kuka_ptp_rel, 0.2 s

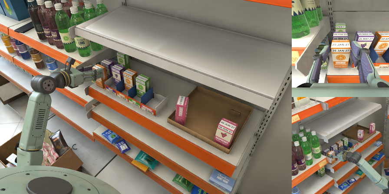R joints -77 84 45 89 79 65 16, 807 258 863, 87 -40 -29, -42 -91 0, 58. Torso joints 281. Base. Camera 70 -172 1417, 72 19 -67, 22 -97 -4

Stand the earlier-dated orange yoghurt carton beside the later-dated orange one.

PTP_REL {A1 0.96, A2 -0.22, A3 0.77, A4 -0.29, A5 0.84, A6 -0.94, A7 -0.07}
